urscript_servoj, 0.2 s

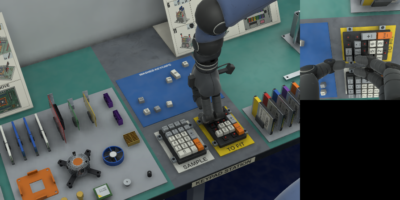R joints 115 14 -124 112 -56 13 4, 669 22 895, 0 0 -100, -100 -1 0, 18, tips 0 -21 159, 15 20 160, -15 19 160. Torso joints 655. Camera -237 438 1964, 67 -19 -72, -31 -95 -3
servoj([2.0084, 0.2370, -2.1610, 1.9483, -0.9824, 0.2250, 0.0704])
rq_move(224)
set_thumb([0.000, -0.021, 0.159])
set_index([0.015, 0.020, 0.160])
set_middle([-0.015, 0.019, 0.160])
set_torso([0.655])

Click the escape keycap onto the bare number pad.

servoj([2.0027, 0.2469, -2.1578, 1.9465, -0.9877, 0.2674, 0.0600])
set_thumb([0.000, -0.022, 0.159])
set_middle([-0.015, 0.019, 0.159])
